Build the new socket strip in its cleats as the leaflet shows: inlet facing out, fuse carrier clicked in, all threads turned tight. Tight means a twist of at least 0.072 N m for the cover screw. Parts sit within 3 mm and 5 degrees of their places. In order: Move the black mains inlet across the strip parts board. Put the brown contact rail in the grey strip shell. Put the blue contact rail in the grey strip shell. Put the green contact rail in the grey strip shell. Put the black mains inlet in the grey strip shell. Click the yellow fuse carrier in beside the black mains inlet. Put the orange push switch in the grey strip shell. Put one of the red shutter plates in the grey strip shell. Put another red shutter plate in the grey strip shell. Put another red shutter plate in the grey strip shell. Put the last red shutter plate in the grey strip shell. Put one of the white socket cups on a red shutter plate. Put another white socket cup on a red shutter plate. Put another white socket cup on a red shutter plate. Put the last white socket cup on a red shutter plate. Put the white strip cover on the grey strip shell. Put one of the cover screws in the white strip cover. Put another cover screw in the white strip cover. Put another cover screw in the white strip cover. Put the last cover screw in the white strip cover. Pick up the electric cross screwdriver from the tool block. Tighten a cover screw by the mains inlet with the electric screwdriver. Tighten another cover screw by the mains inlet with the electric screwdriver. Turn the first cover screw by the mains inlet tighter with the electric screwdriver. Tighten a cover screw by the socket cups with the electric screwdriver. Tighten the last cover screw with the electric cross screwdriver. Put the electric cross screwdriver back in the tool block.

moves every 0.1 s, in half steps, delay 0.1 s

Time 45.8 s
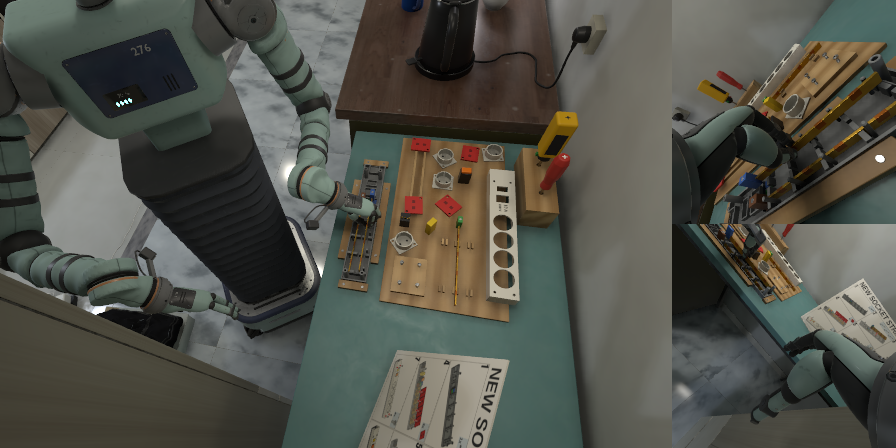C559 R419677307500600500599500489081t513490603i518589604m503590605e329647332 L501696364516599504402516510000t512467604i518457606m503454605e470666439

L502498499
hold
L499496502
hold
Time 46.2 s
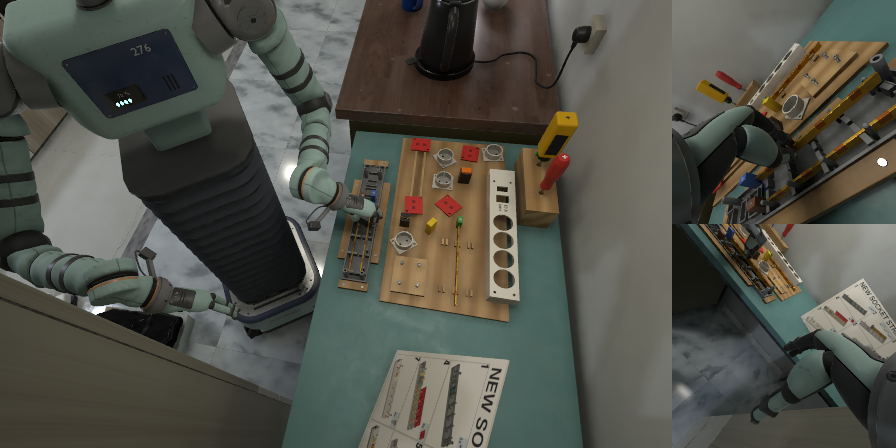C559 R419677307500600500599500489081t513490603i518589604m503590605e329647332 L502696364516599504402516510000t512467604i518457606m503454605e471666439

hold
L499500502
hold
L501500502
L498500501
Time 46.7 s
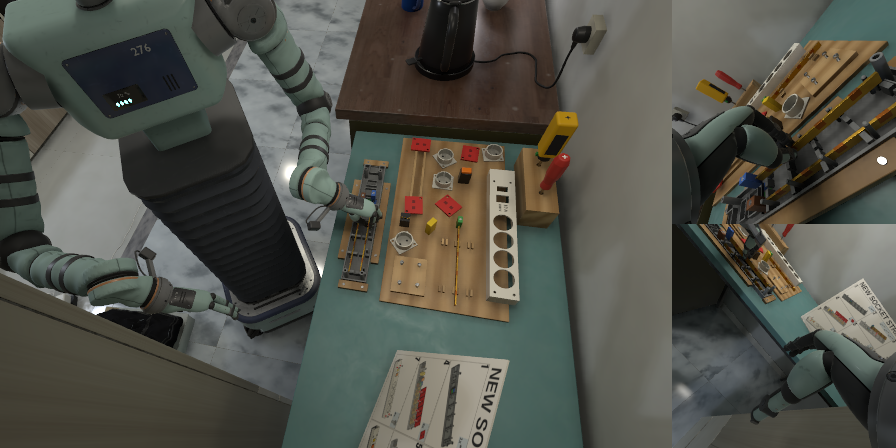C559 R419677307500600500599500489081t513490603i518589604m503590605e329647332 L502696364516599504402516510000t512467604i518457606m503454605e470666439

L496500501
hold
hold
L501498502
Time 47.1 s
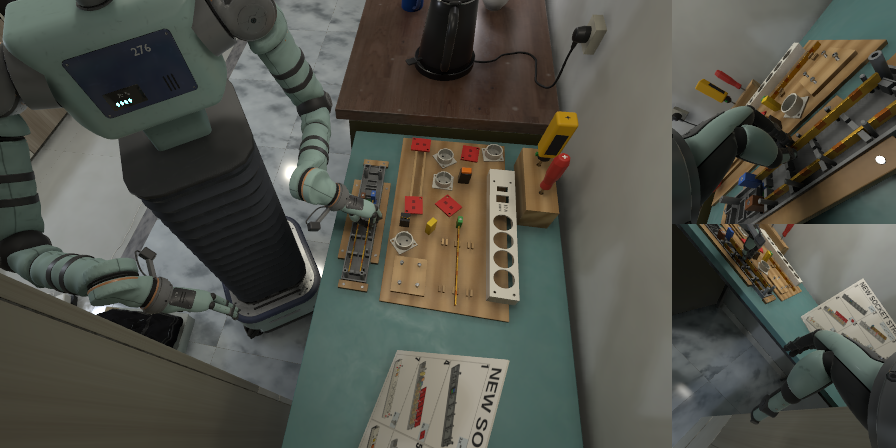C559 R419677307500600500599500489081t513490603i518589604m503590605e329647332 L502697364516599504402516510000t512467604i518457606m503454605e470666439

hold
L502498501
L500498500
L498498501
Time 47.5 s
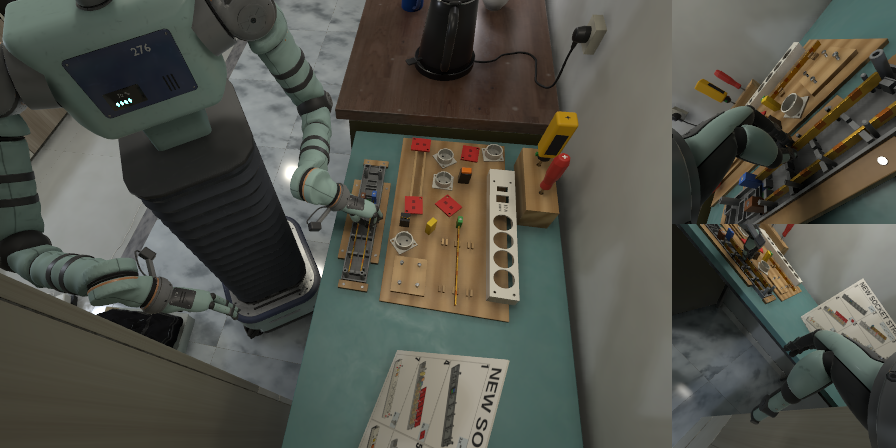C559 R419677307500600500599500489081t513490603i518589604m503590605e329647332 L502697364516599504402516510000t512467604i518457606m503454605e471666439

L496498501
hold
L499498502
hold
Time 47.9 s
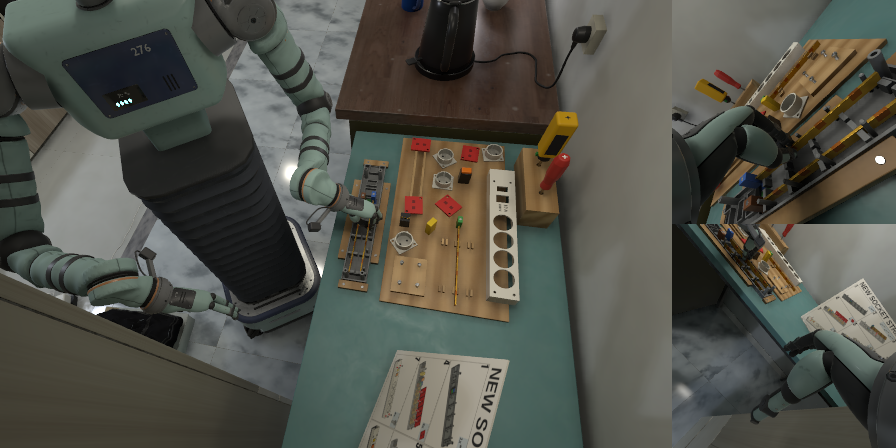C559 R419677307500600500599500489081t513490603i518589604m503590605e329647332 L502697364516599504402516510000t512467604i518457606m503454605e471666439

hold
L499502502
L501506502t502490497i499508497
Lt501497499i500503499m500501499
L498498501t500501500i500499500m500499500
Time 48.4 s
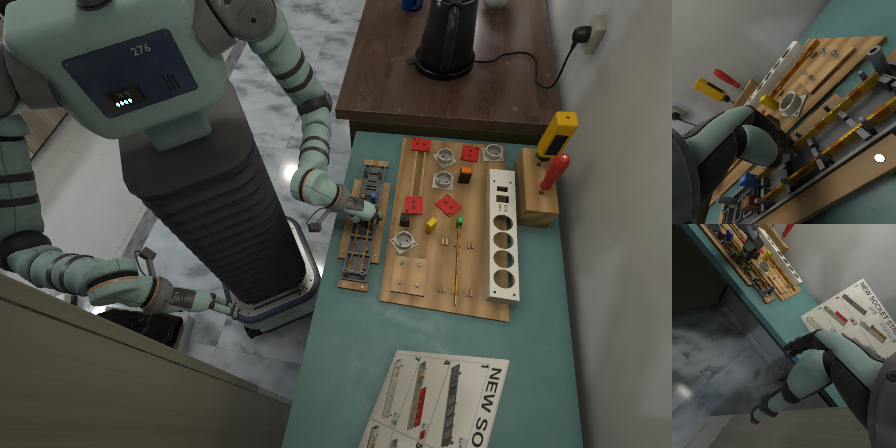C559 R419677307500600500599500489081t513490603i518589604m503590605e329647332 L502698364516599504402516510000t512467604i518457606m503454605e471666439

Lt500501500m500498500
Lt500501500i500498500m500498500
Lt500502500i500497500m500497500
Lt500504499i500493499m500495500
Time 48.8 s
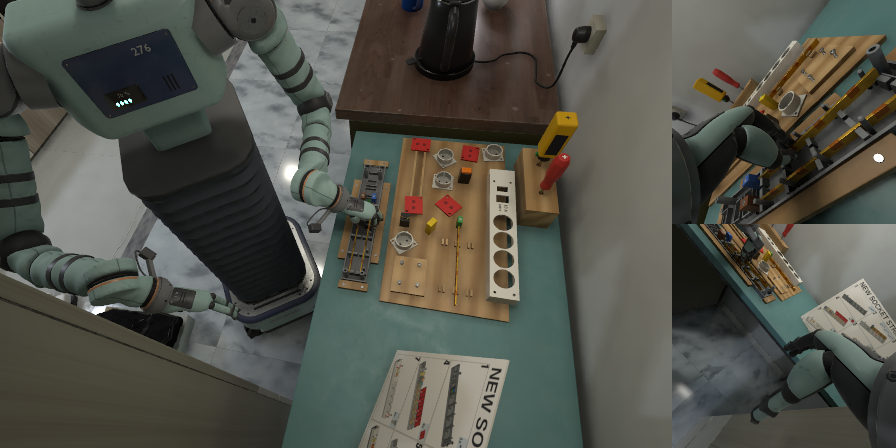C559 R419677307500600500599500489081t513490603i518589604m503590605e329647332 L502699364516599504402516510003t512469605i518455606m503452605e471666439

Lm500497500
Lt501502500
hold
Li500498501
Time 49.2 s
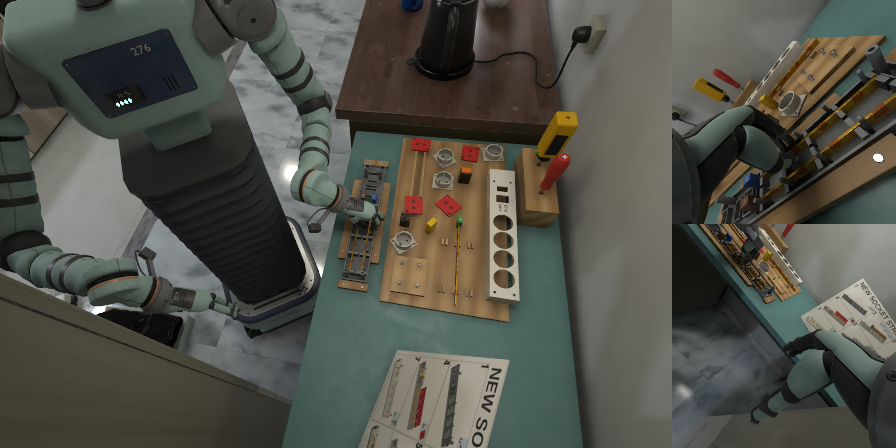C559 R419677307500600500599500489081t513490603i518589604m503590605e329647332 L502698364516599504402516510011t512472604i518450605m503449605e471666439

hold
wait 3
L501500502i500498500
hold
hold
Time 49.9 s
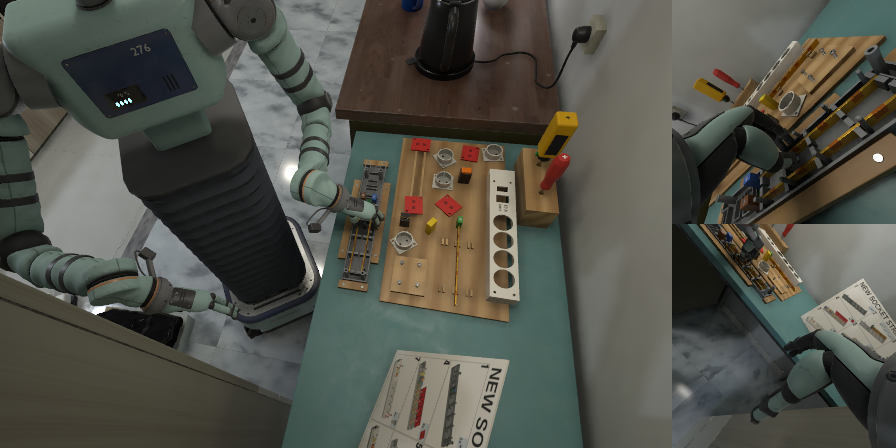C559 R419677307500600500599500489081t513490603i518589604m503590605e329647332 L502698364516599504402516510011t513473604i518449605m503449605e471666439

Li500497501
L501498502
L502496501i500499501m500501500
L504482501t500496499i500501500
L510466497498500501500t500499500i500499500
L534462488499502502500e524492484
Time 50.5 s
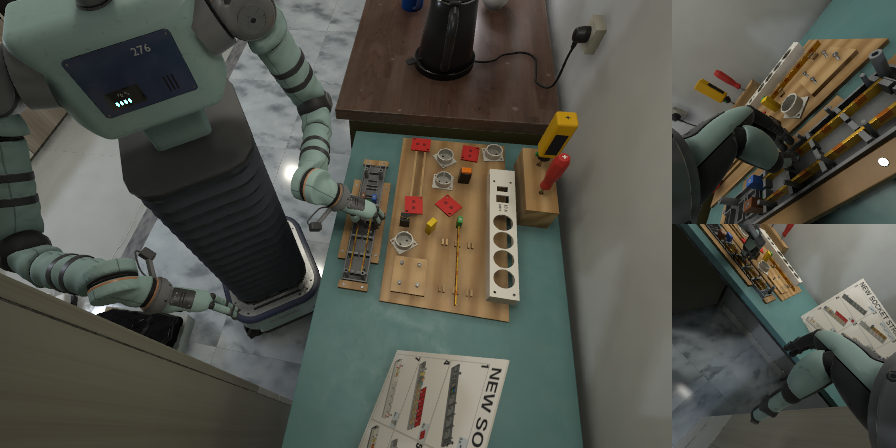C559 R419677307500600500599500489081t513490603i518589604m503590605e329647332 L503696363516599504402516510009t513471604i518449605m503449605e471666439

L560468478499504502500e549484477
L579482470499504502500t500501500e559478474
L588492465497504505500e563472473
L590494466497506505500i500501500e565466474
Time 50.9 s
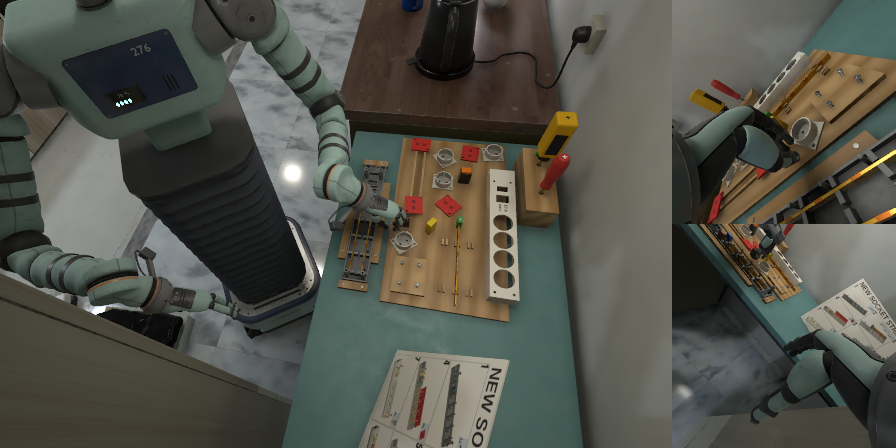C559 R419677307500600500599500489081t513490603i518589604m503590605e329647332 L517691358514599502402513513010t513472604i518449605m503450605e479663435

L588496467497506505500e561462473
L588496467497506503500e558460470
L588494467497506503500
L582496469497506505500
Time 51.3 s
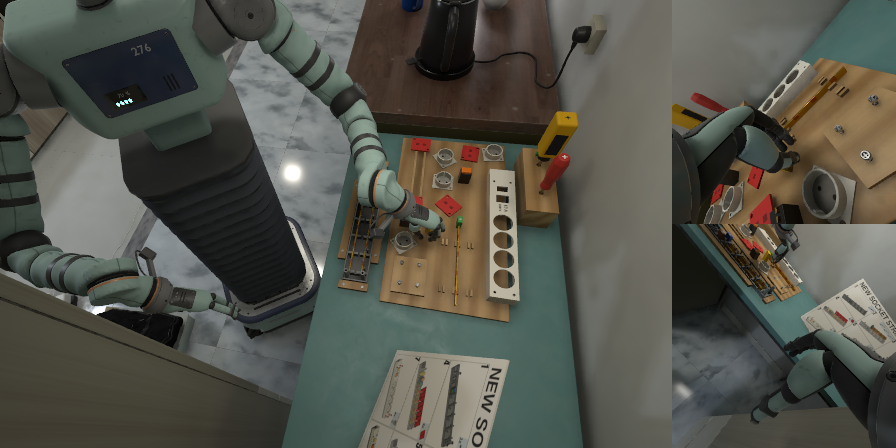C559 R419677307500600500599500489081t513490603i518589604m503590605e329647332 L537691350510600500402510517010t513472604i518450605m503450605e493655428

L575496471497504503500
L556500479498504501500
L534504488498504501500
L515508495
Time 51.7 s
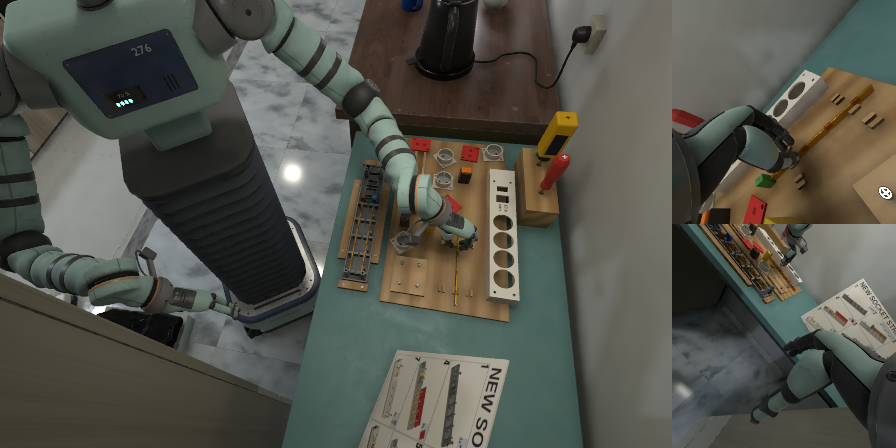C559 R419677307500600500599500489081t513490603i518589604m503590605e329647332 L552692344507600499402507520010t513472604i518450605m503450605e501647420

L504508499
L498506501
L498502501
hold
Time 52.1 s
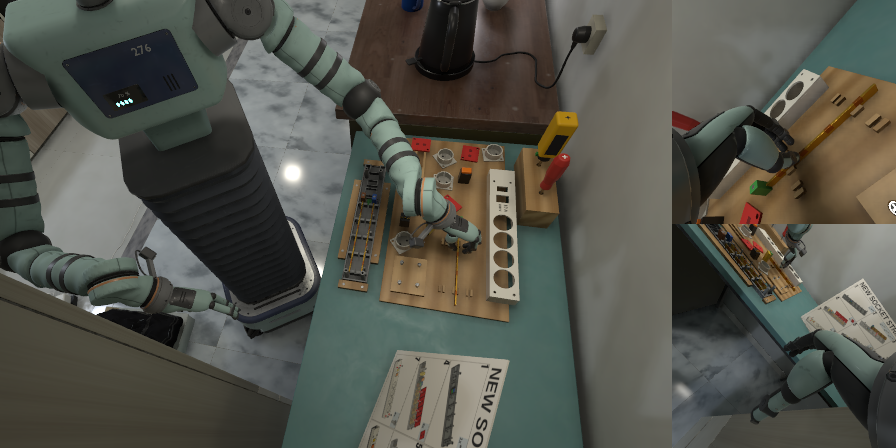C559 R419677307500600500599500489081t513490603i518589604m503590605e329647332 L553694343507600499402507520010t513472604i518450605m503450605e501647419

hold
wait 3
L494494502
hold
hold
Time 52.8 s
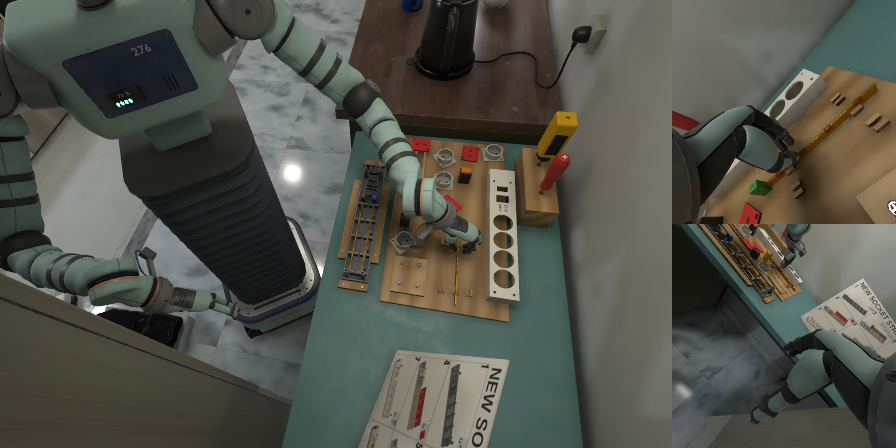C559 R419677307500600500599500489081t513490603i518589604m503590605e329647332 L553694343507600498402507520010t513472604i518450605m503450605e501647419

hold
L499510502
L499524502
L496522501
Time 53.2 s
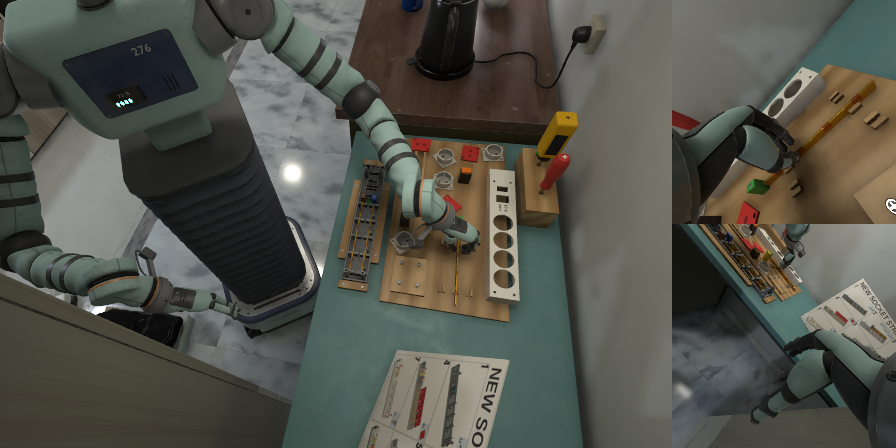C559 R419677307500600500599500489081t513490603i518589604m503590605e329647332 L553696343507600498402507520010t513472604i518450605m503450605e501647419

L496510501
L499502502
hold
L498496501
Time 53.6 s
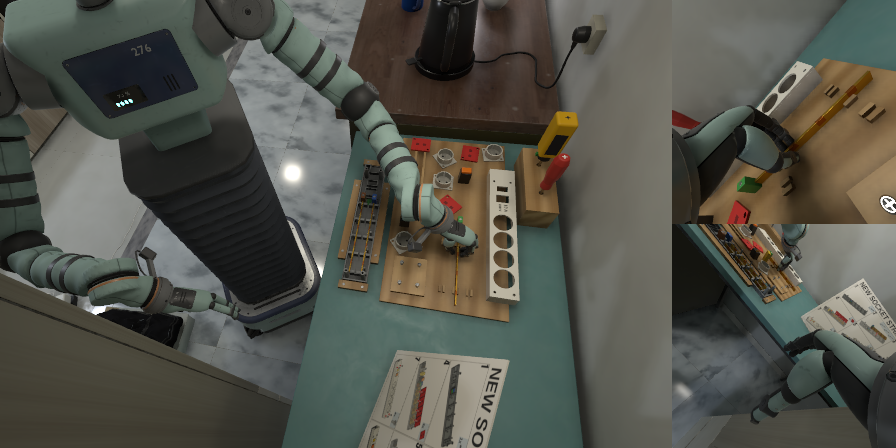C559 R419677307500600500599500489081t513490603i518589604m503590605e329647332 L553699343507600499402507520010t513472604i518450605m503450605e500647419

Lt500498500i500501500m500502500
Lt500496500i500504500m500504500
Lt500496500m500505500
Lt500496500i500504500m500505500
Lt500496500i500504500m500505500
Lt500499500i500504500m501500500
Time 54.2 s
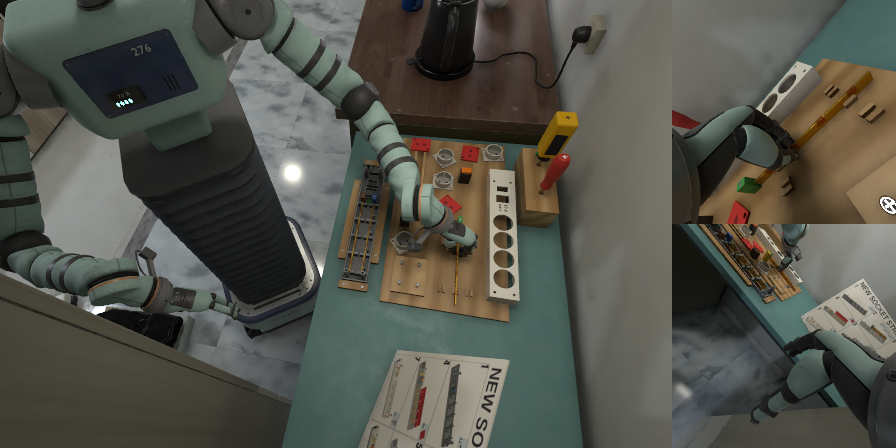C559 R419677307500600500599500489081t513490603i518589604m503590605e329647332 L553699343507600499402507520002t513468604i518454605m503454605e500647418

Lt500498499i500501499m501501499
Lt501492497i500503498m500503498
Lt501487495i499506497m500505498
Lt501487495i499507497m500505498
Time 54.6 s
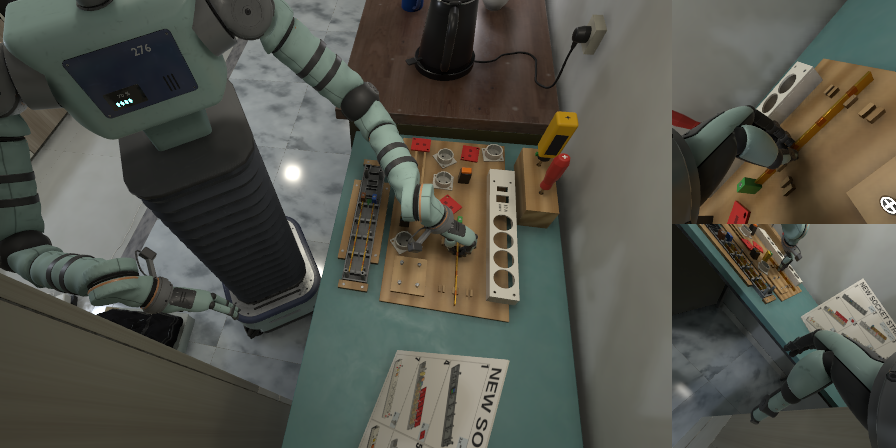C559 R419677307500600500599500489081t513490603i518589604m503590605e329647332 L553699343507600499402507520000t513468604i518455605m504455605e500647418

hold
hold
L498474501
L497452503
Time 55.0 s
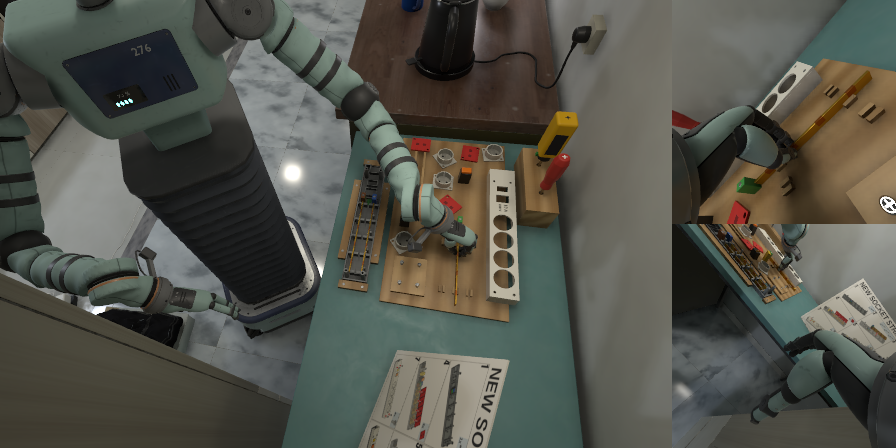C559 R419677307500600500599500489081t513490603i518589604m503590605e329647332 L553699343507600499402507520000t513466604i517455605m503455605e500647419

L487434506e510492514
L474424510e507496517
L446438523e491514526
L418460533e473530533
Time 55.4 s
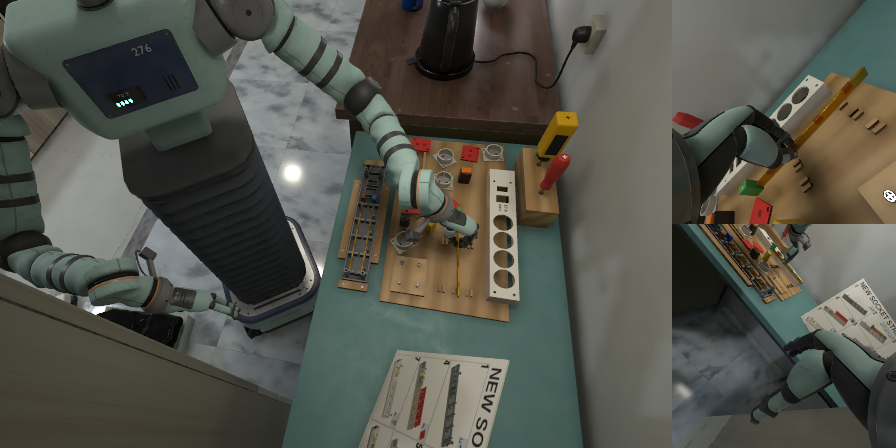C559 R419677307500600500599500489081t513490603i518589604m503590605e329647332 L551686344507600498402507520000t513466604i517455605m503455605e502647422

L403480538502500501500e460538535
L398492541e452540533
L396498542504500499500e445542531
L395500540e439540527
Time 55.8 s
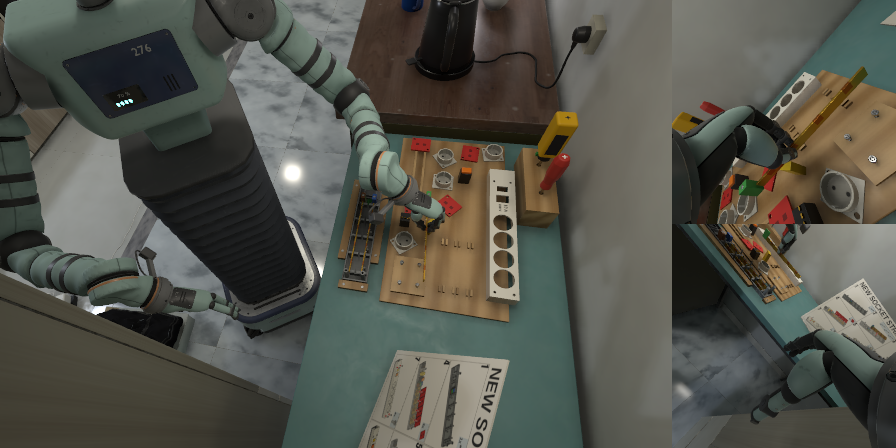C559 R419677307500600500599500489081t513490603i518589604m503590605e329647332 L531681352507600499402507520000t513466604i517455605m503455605e494654430

L397500540e434538524
L400500541502498501500e432534525
L412508535e442526522
L431520527502500501500e456516522
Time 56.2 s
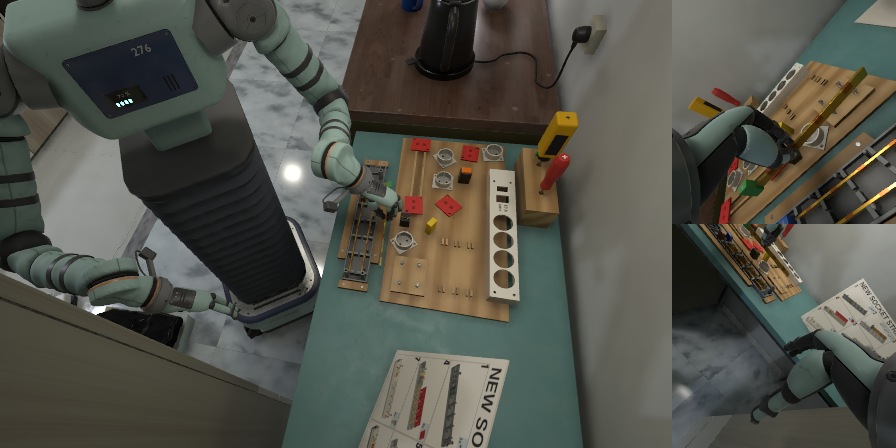C559 R419677307500600500599500489081t513490603i518589604m503590605e329647332 L509681361508600500402508520000t513466604i517455605m503455605e480662437

L457532517e479506519
L480536508e496498516
L493530504e503496510
L497520503e504498505
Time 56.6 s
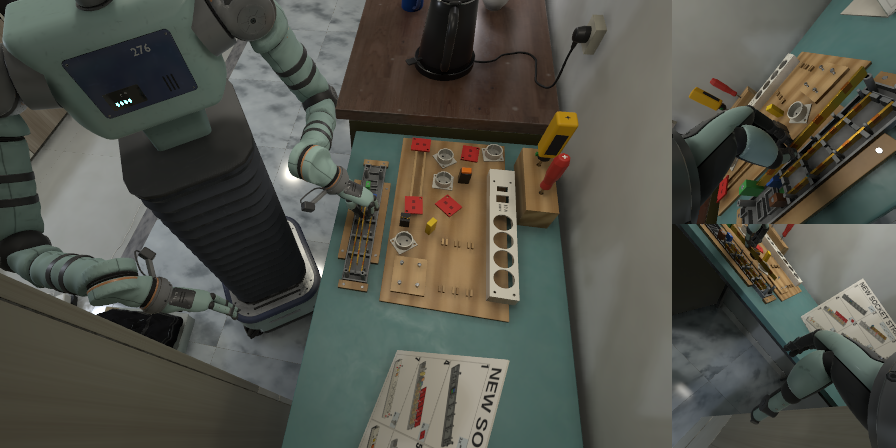C559 R419677307500600500599500489081t513490603i518589604m503590605e329647332 L499688365508600501402507520000t513466604i517455605m503456605e475664442

L498508501e502498501
L498502501e502498499
hold
L499498502
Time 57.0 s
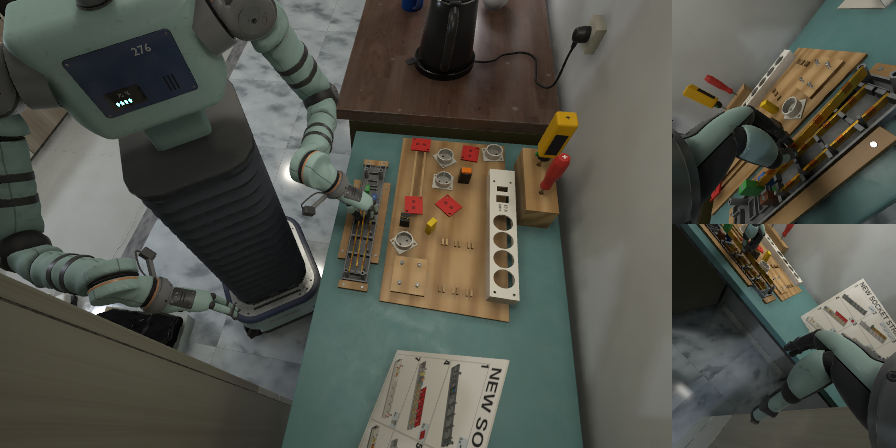C559 R419677307500600500599500489081t513490603i518589604m503590605e329647332 L499691365507600501402507520000t513466604i517455605m503456605e475663443

hold
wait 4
L500498500
hold
Lt501489496m501505497
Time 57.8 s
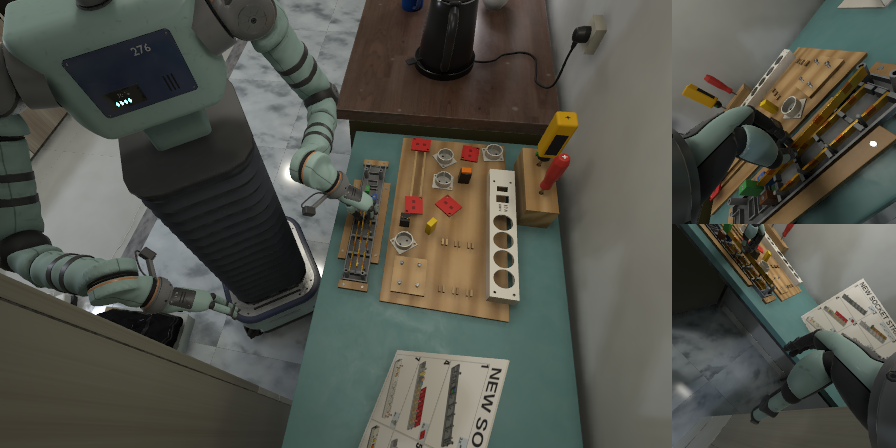C559 R419677307500600500599500489081t513490603i518589604m503590605e329647332 L499692365507600501402507520000t513466604i517455605m503456605e475663443

L499496502
hold
L499498502504502499500
L500500500507504496500
